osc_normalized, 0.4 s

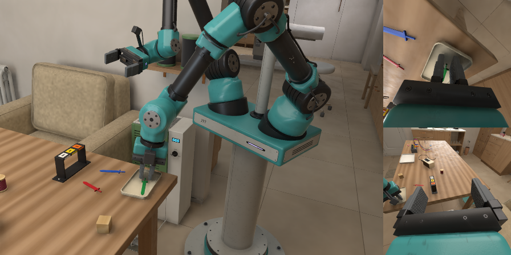R 532 -229 270, 98 15 -12, 18 -95 25, 94. L 624 70 21, 13 -8 -99, -75 64 -16, 16. Camera 1102 746 561, -63 -65 -42, -74 67 6

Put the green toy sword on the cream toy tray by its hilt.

[0.000, 0.000, 0.000, 0.000, 0.000, 0.000, -1.00, -0.011, 0.006, 0.232, 0.000, 0.000, 0.000, 0.16]
